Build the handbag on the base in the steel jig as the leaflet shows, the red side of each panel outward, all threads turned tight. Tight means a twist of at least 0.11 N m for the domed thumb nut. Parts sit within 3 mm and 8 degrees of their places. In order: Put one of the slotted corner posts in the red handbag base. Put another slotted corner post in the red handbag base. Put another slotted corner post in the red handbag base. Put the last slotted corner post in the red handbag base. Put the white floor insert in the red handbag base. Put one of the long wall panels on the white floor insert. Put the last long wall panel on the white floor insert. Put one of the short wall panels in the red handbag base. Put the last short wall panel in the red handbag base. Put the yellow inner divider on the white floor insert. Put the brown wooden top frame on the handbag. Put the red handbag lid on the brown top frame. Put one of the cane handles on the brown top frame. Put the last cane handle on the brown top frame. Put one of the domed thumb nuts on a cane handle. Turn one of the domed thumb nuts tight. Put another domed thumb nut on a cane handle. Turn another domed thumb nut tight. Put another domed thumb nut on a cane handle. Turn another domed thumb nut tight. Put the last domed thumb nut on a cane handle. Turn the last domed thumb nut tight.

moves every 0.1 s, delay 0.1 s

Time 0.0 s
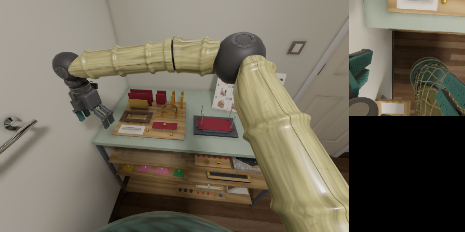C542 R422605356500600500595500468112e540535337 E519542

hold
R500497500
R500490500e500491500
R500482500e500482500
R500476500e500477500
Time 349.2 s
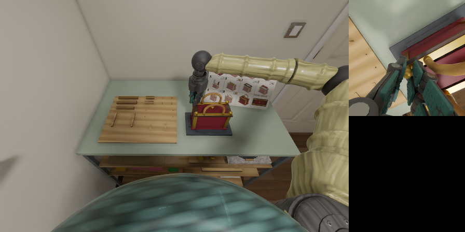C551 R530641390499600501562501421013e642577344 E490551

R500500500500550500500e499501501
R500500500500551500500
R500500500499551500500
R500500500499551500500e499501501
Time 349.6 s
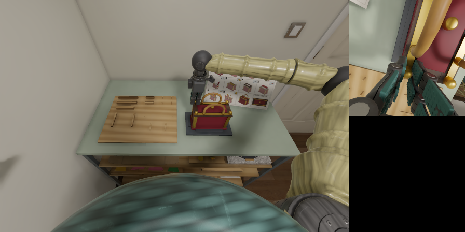C551 R530641390499600501489500401013e642577344 E490551

R500500500500551500500
R500500500500550500500e501501500
R500500500499550500500
R500500500499551500500e500501501
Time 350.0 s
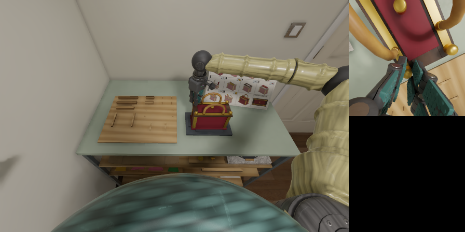C551 R530641390498600501423499436013e642577344 E490551

R500500500500551500500
R500500500500550500500e500501501
R500500500499551500500
R500500500499551500500e500502501
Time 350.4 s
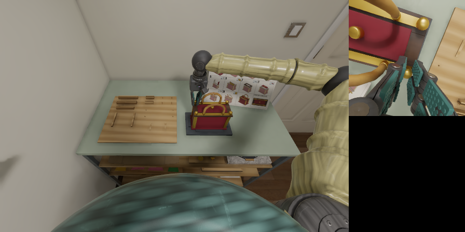C551 R530640390498600501400498508013e642577344 E490551

R500500500499550499500
R499500500499550499500e500501501
R499500500500551500500
R500500500500551500500e501501500
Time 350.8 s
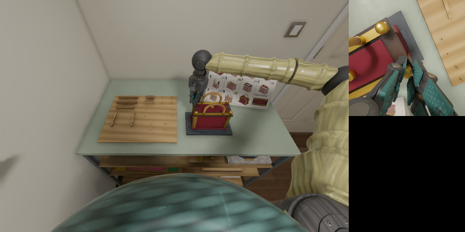C551 R530640390498600500435499576013e641577344 E490551

R500500500499551500500
R500500500499544500510
R500500500500525500505
Re499503501
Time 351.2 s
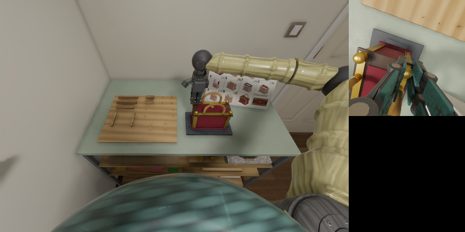C551 R530640390498600500503500600014e642577344 E490551

hold
R499500499
hold
hold
R498494500500501500500
